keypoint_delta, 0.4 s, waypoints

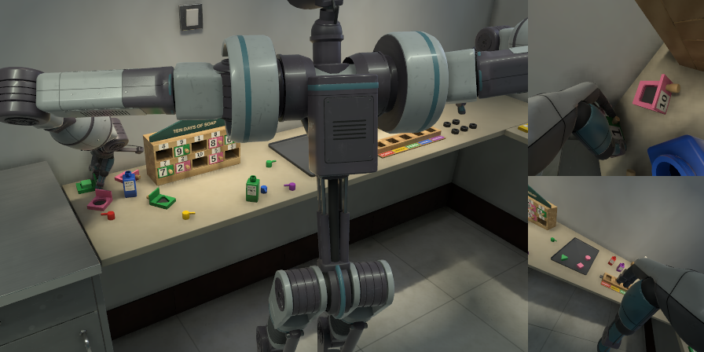R 601 571 1521, 0 100 -1, -40 1 92, 119, tips 21 -14 152, 30 130 154, 6 130 155. L -560 876 1491, -31 94 -15, 43 0 -90, 30, tips 21 -23 153, 22 -93 154, 9 -53 83. Camera 897, 1 49 87, 100 -2 0

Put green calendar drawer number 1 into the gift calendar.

R500500500t500500500i500500500m500500500 L516462480492501515507501488t502472494i504528494m500499496
